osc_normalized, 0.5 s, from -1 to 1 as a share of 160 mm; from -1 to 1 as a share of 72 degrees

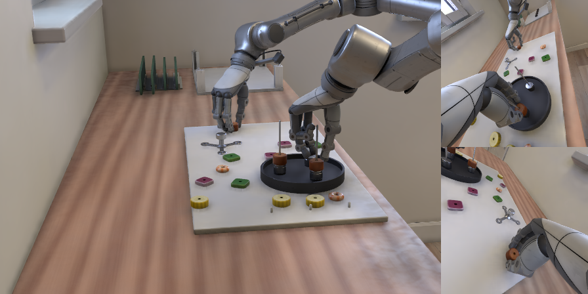R 688 -390 27, 0 0 -100, 71 70 0, 24, tips 15 30 134, 26 70 135, 7 70 135, -11 43 71. L 562 -1 82, -3 0 -100, -61 79 2, 20, tips 16 -33 135, 26 -69 135, 7 -70 136, -11 -43 72. Base. Camera 824 1085 473, -7 -94 -32, -100 8 -3

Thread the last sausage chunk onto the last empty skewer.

[0.000, 0.000, 0.000, 0.000, 0.000, 0.000, 0.87, 0.000, 0.056, -0.017, -0.004, -0.019, -0.005, -0.003, -0.019, -0.011, 0.000, -0.002, -0.019, -0.024, 0.062, 0.410, 0.000, 0.000, 0.000, 0.24, -0.004, 0.046, 0.002, 0.000, -0.038, 0.000, 0.001, -0.023, -0.007, 0.000, 0.000, 0.000, 0.000, 0.000, 0.000]
